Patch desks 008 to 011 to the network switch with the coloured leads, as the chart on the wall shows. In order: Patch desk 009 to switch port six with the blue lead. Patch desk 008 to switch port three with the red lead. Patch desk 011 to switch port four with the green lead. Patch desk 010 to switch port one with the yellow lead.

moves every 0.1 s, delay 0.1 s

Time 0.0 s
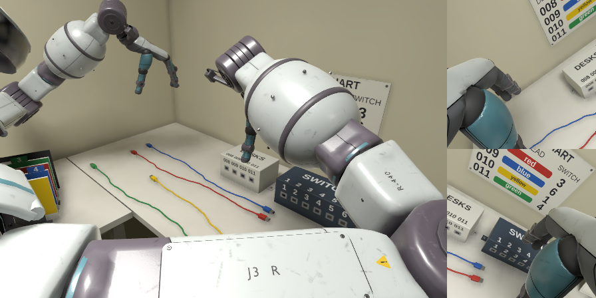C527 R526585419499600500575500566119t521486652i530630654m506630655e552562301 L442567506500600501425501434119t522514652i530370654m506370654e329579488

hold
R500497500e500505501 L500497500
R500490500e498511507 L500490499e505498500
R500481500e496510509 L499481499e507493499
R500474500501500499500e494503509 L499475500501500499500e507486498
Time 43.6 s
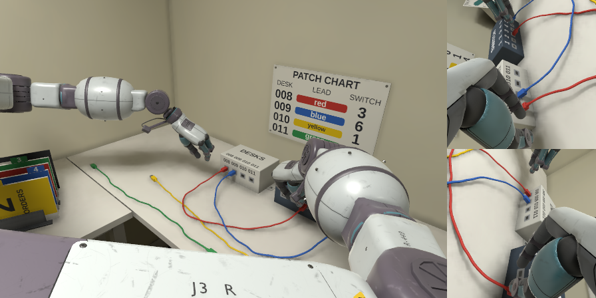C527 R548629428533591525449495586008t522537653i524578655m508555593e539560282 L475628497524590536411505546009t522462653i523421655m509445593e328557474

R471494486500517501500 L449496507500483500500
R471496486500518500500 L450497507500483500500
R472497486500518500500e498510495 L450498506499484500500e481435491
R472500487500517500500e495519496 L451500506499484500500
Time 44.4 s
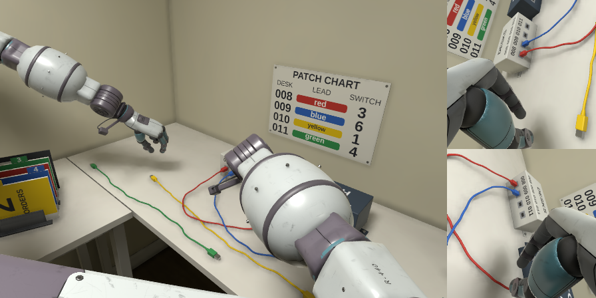C527 R524626416540591506497494600008t522537653i524578655m508555593e536572277 L431626504505590542400505500009t522462653i523421655m509445593e308513465

R471499486499518499500e492517515 L449500507500482500500
R471502486499518499500e491518518 L449501507500483500500
R471502487499518499500e490517521 L449501508500483500500
R471506487499518500500e488520523 L449504508500483501500
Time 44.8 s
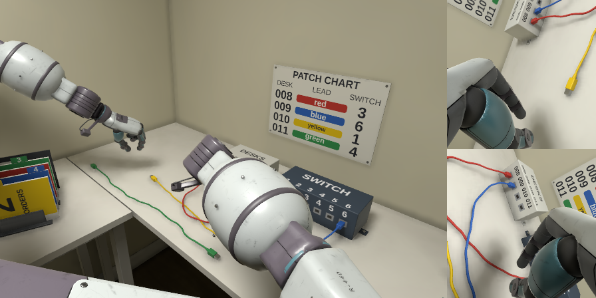C527 R512626409542591496523494597008t522537653i524578655m508555593e532580284 L409626508494590542404506474009t522462653i523421655m509445593e298506456

R473509487499518500500e487521524 L450507508500483501500
R473513487498518499500e485522525 L451511508500483501500
R474515488498518499500e483523525 L451514507500483501500
R476515490499517499500e482521523 L454514507500484501500
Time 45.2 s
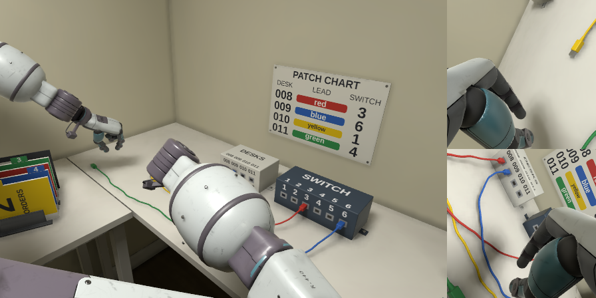C527 R500630403539591485548494588008t522537653i524578655m508555593e527589292 L387630511484591539413505451009t522462653i523421655m509445593e292504450

R479514491499514500500 L460513506500486500500
R485510493498510500500 L471509505500489500500
R490508495498507500500 L481506503500493501500
R496504498 L491503501
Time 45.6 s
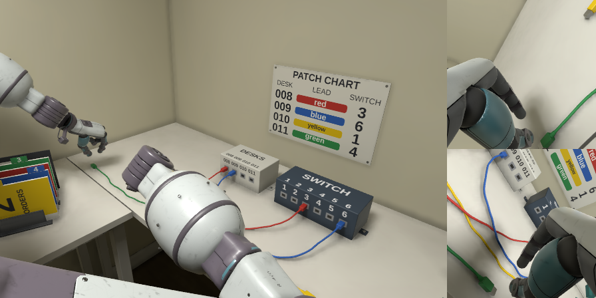C527 R492634400535591477563495577008t522537653i524578655m508555593e521596298 L371634514477591535424505436009t522462653i523421655m509445593e289504447

R499502499 L497501501501499501500
L500500500
hold
Rt500499500i500501500
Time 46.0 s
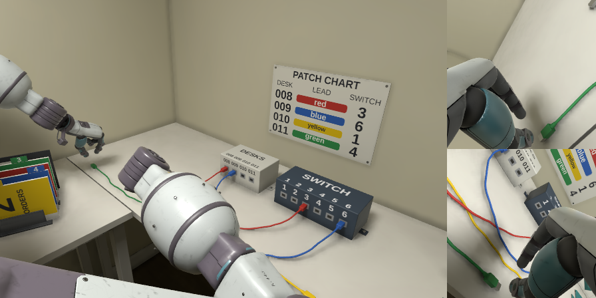C527 R491635399535591476565495576008t522537653i524578655m508555593e521596298 L370635514476590535425505434009t522462653i523421655m509445593e289504447

R500504500t500497500i499504500 L500504500t499503500i499497500
R499510500500501500500 L500508501500499500500
R499518501 L499515501500498500500
R499524501t500499500e496508499 L499521501500497500500
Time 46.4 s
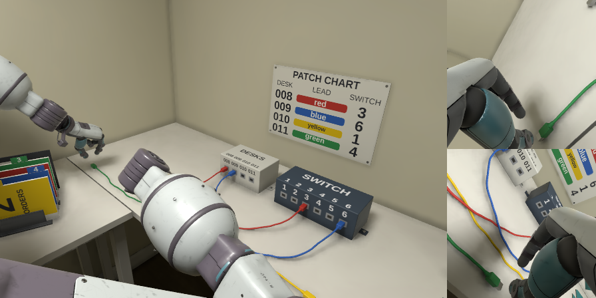C527 R491638399535591476565495575013t521535653i523581655m508555593e520598298 L370637514475590535425505434013t521465653i523419655m509445593e290507449

R499525501500501500500e496508498 L500523501t500501500
R499523500e495508497 L500521501500499500500
R499517500 L500516500
R499514499 L499513500i500500499
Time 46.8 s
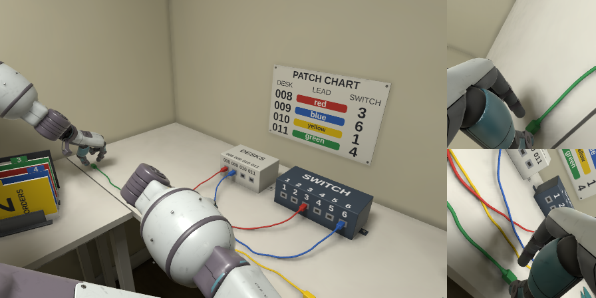C527 R491648400535590475566495575013t521535653i523582655m508555593e518601297 L369646515474590534427505432014t521466653i523418656m509445593e292512453

R501508500 L500508499
R500505500 L500504500
L500502500
hold
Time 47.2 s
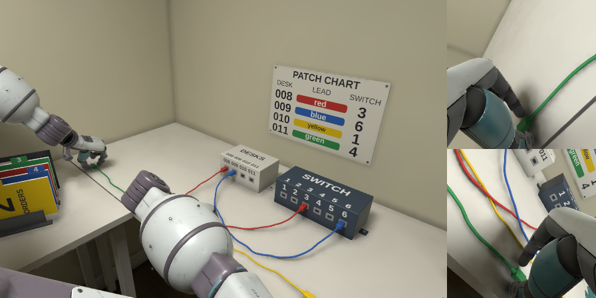C527 R490650400534591475566495575013t520535653i523582655m508555593e517602297 L369649515474590534427505432013t521466653i523419655m509445593e293514454

hold
Rt502499501 Lt501501500
Rt502500501i500499500 Lt502499500
Rt502503500i501495500 Lt501495500i500503500
Rt502505500 Li500504500
Rt502505500i501495500 Lt501495500
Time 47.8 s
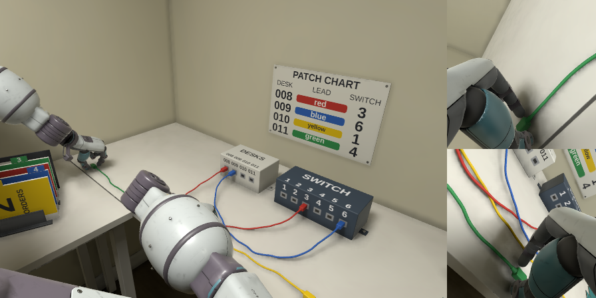C527 R490650399534591475566496575011t520536653i524579655m508555593e517602297 L369649514474590534427505432011t520464653i523420655m509445593e293514454

R502503500t502505500i500495500 Lt501495500i500504500
Rt502506500i500495500 Lt501495500i500504500
Rt502506500i500494500 Lt501495500i500504500
Rt502506500i501494500 Lt502494500i501504500
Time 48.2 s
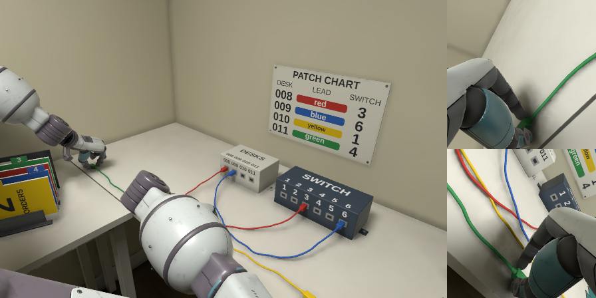C527 R490650400534591475566495575005t519539654i524574655m508555593e517602297 L369649514474590534427505432004t520459654i524425655m509445593e293514454

Rt502503499i500496499 Lt502497499i500501500
Rt502508498i501493498m500499499 Lt502492497i501507498m500500498
Rt503514496i502487495m500499496 Lt503486495i502513495m500501496
Rt503518494i503482493 Lt503483495i503516495
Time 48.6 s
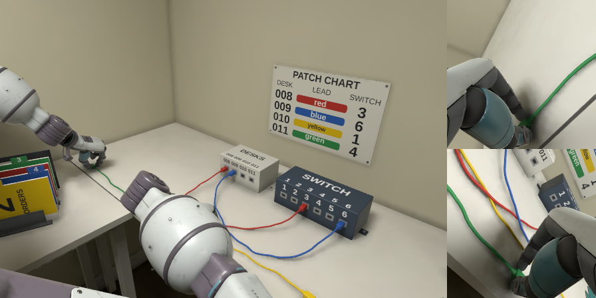C527 R490650400535591476566495575002t520541653i524572656m508554593e517602297 L369649515474590534427505432001t520457653i524426655m509445592e293514454

Rm501500496 Lm500500496
R500502499t503517495i503482494m501500496 L500498500m500500496
R500500499t504517495m500500496 L500496500m500500496
R500496499499499500500m500500496 L503488500500501500500t502489497i501511496m500500496
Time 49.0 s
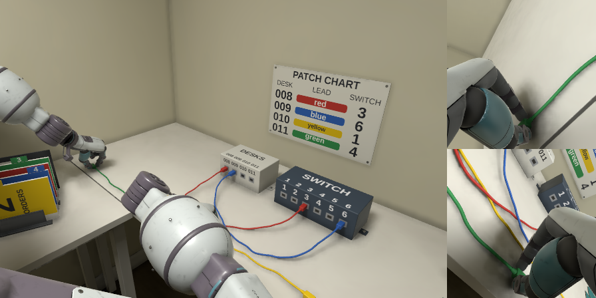C527 R491650400535591476566494575000t519543653i524572655m509554587e517602297 L369649515474590534427505432000t520456653i525427655m509446586e293513453

R501490499499498500500t504515495i503484494m500500496 L506480498500503500500t502494499i500506498m500500496
R502483500500497500500t503511497i502489496m500500496 L512472496500505500500t502494498m500500496
R504479500500495500500t503508498i501492497m500500496e511486498 L518466494499508500500m500500496
R506474501500492500500e514481495 L522462492499511500500m500499497
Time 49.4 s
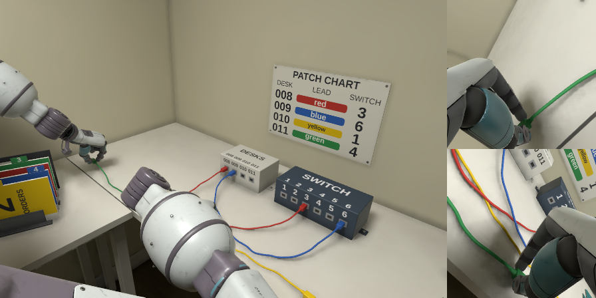C527 R491645400536590477563495577001t519542653i525572655m509554582e520598296 L373640514476590536423505436001t520457653i524427655m509446581e291507450

R508471502500489501500m500501498e516478492 L526460491500513500500t502492498
R508469502500487501500e517476489 L529462490500513500500t502490497i501508497m500499499
R509469502500487500500t503509498i502490498m500501499e517476487 L532466490500513500500t503489497i502510497
R511468502500486500500t503511497i502489497e516475486 L536470489499513499500t503487496i502511496
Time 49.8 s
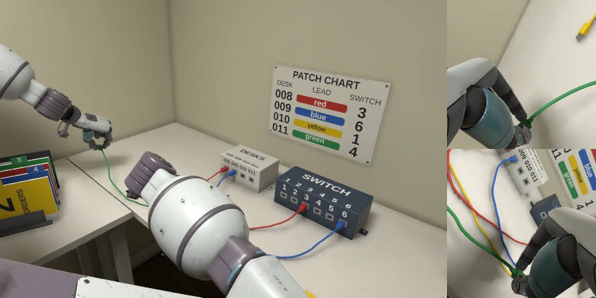C527 R494633401539590483550495587001t520542653i524572655m509555579e527588292 L385623509483590539413505451001t520457653i524427654m509444579e291497447

R512469503500486501500t503513497i502487496e516475484 L539476488499513499500t503488497
R514472503500486501500t503515496i502486495e515475483 L542481487500513500500t503487496
R517473504500486500500t503517495i502484494e513475482 L545483486500513500500t503491498i501507498
R520476506500486500500t503518495i502483494e512476480 L546483486500513499500t502493499i500505499
